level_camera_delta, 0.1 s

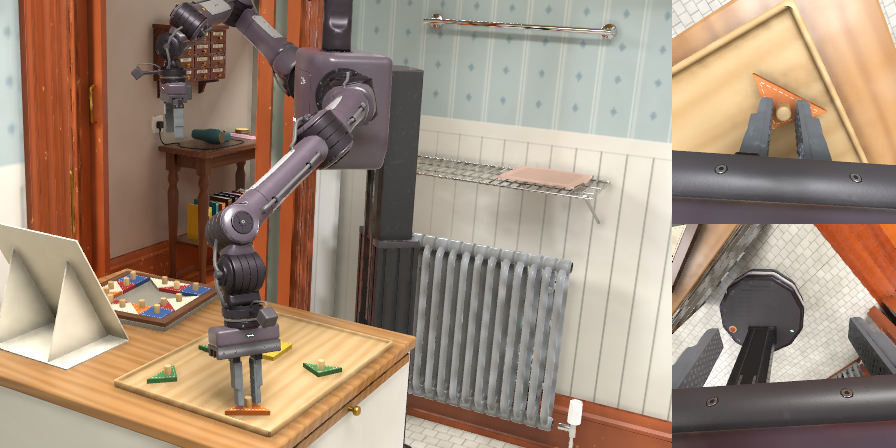R -392 344 2187, 4 100 -2, -36 4 93, 110. L -115 649 1331, 10 98 -18, -88 0 -47, 19. Base. Camera 682, 1 25 97, 100 -5 0

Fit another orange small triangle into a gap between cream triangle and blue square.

R500500500500500500500 L500500500500500500482 B500500500
